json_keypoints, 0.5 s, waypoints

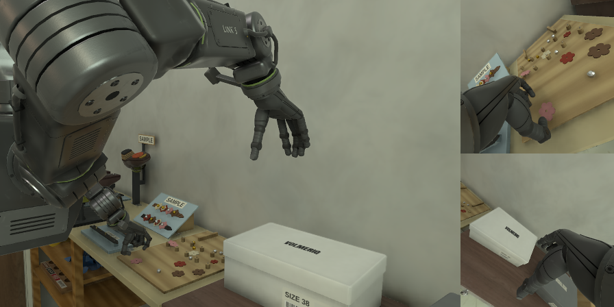R 372 -373 419, 0 0 -100, 100 0 0, 81, tips 13 -10 103, 18 89 104, 3 90 105, -11 90 102, -24 88 86. L 406 195 35, 0 0 -100, -99 -12 0, 28, tips 13 -11 91, 13 -67 92, 6 -37 63, -8 -34 56, -18 -32 50. Base. Camera -104 -767 494, 68 72 -13, 73 -68 2
{"right": {"points": [372.3, -372.7, 538.8, 321.8, -372.5, 418.9, 422.4, -372.5, 418.7], "thumb": [12.5, -10.4, 103.3], "index": [17.7, 89.0, 104.3], "middle": [3.3, 89.6, 105.3], "ring": [-10.5, 89.9, 102.2], "little": [-23.7, 87.8, 85.8]}, "left": {"points": [406.4, 194.1, 155.0, 382.4, 191.6, 35.0, 430.2, 197.4, 35.0], "thumb": [12.9, -11.4, 90.8], "index": [12.9, -67.4, 91.8], "middle": [5.7, -36.8, 62.7], "ring": [-8.1, -33.5, 55.7], "little": [-17.6, -32.5, 49.6]}, "base": [0.0, 0.0, 0.000]}

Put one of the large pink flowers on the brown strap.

{"right": {"points": [372.3, -372.8, 538.8, 321.8, -372.5, 418.9, 422.4, -372.5, 418.7]}, "left": {"points": [406.4, 195.9, 124.7, 382.4, 193.3, 4.7, 430.0, 199.2, 4.7], "thumb": [13.1, -10.8, 90.8], "index": [12.8, -67.3, 91.8], "middle": [5.7, -36.9, 62.8], "ring": [-8.3, -33.8, 55.2], "little": [-17.5, -32.3, 50.2]}, "base": [-0.1, 0.2, 0.000]}
